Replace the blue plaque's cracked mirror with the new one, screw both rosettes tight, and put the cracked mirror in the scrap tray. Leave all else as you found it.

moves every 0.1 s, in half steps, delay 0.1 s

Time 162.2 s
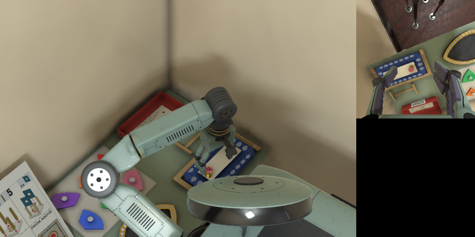C549 R531845507500600500412500453084e454813469

hold
hold
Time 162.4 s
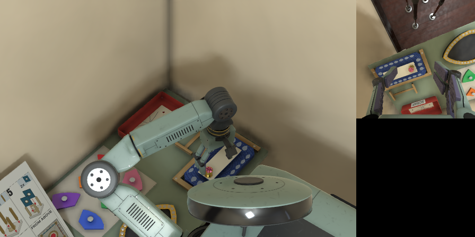C549 R531845507500600500412500453084e454813469

done
